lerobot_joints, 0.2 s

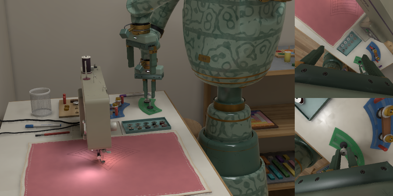R joints -5 41 -35 130 66 -118 51, 230 -225 64, -1 -1 -100, 61 -79 0, 19. L joints 107 0 -116 90 -97 76 -117, 409 -43 252, 0 0 -100, 0 -100 0, 110. Torso joints 400. Base. Camera 1397 1222 696, -59 -74 -33, -78 63 -2
{"right_j1.pos": -4.8, "right_j2.pos": 40.8, "right_j3.pos": -35.1, "right_j4.pos": 129.5, "right_j5.pos": 65.6, "right_j6.pos": -117.6, "right_j7.pos": 51.1, "right_grip.pos": 17, "left_j1.pos": 107.1, "left_j2.pos": 0.1, "left_j3.pos": -116.0, "left_j4.pos": 90.3, "left_j5.pos": -97.3, "left_j6.pos": 76.3, "left_j7.pos": -117.4, "left_grip.pos": 100, "t1.pos": 400.3, "forward.pos": 0.0, "left.pos": 0.0, "turn_left.pos": 0.0}

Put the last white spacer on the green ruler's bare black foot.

{"right_j1.pos": -5.0, "right_j2.pos": 40.5, "right_j3.pos": -35.4, "right_j4.pos": 128.2, "right_j5.pos": 64.0, "right_j6.pos": -115.7, "right_j7.pos": 49.6, "right_grip.pos": 14, "left_j1.pos": 107.1, "left_j2.pos": 0.1, "left_j3.pos": -116.0, "left_j4.pos": 90.3, "left_j5.pos": -97.3, "left_j6.pos": 76.3, "left_j7.pos": -117.4, "left_grip.pos": 100, "t1.pos": 400.3, "forward.pos": 0.0, "left.pos": -0.1, "turn_left.pos": 0.0}
